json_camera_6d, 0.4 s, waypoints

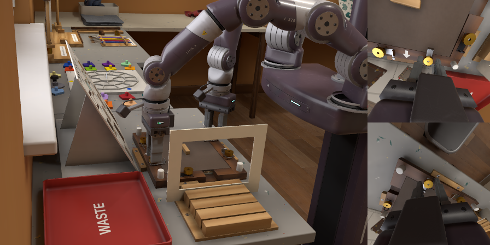R 92 27 1294, -6 93 37, 86 24 -46, 32. L -77 83 1125, -5 93 37, 32 37 -87, 32. Base. Camera 549, 6 -93 -37
{"right": {"position": [0.092, 0.027, 1.294], "rotation": [0.513, -0.291, 0.807, 0.856, 0.243, -0.457], "gripper": 0.032}, "left": {"position": [-0.077, 0.083, 1.125], "rotation": [0.947, -0.069, 0.313, 0.316, 0.369, -0.874], "gripper": 0.032}, "base": [0.000, 0.000, 0.000]}

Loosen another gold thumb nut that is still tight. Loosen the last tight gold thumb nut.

{"right": {"position": [0.092, 0.031, 1.296], "rotation": [0.508, -0.287, 0.812, 0.859, 0.241, -0.452], "gripper": 0.000}, "left": {"position": [-0.078, 0.087, 1.126], "rotation": [0.947, -0.071, 0.312, 0.315, 0.369, -0.874], "gripper": 0.000}, "base": [0.000, 0.000, 0.000]}
